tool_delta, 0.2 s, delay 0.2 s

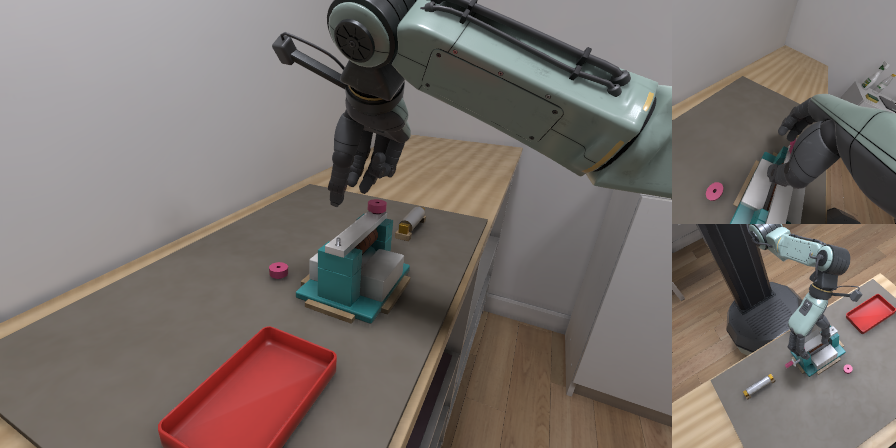R 25 182 546, -22 97 14, 46 -2 89, 55, tips 20 19 148, 31 93 150, 8 93 150, -13 48 79. Camera 334, 1 41 91, 100 -2 0

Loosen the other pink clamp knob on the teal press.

R471530486497494543499t500500500i500500500m500500500r500500500
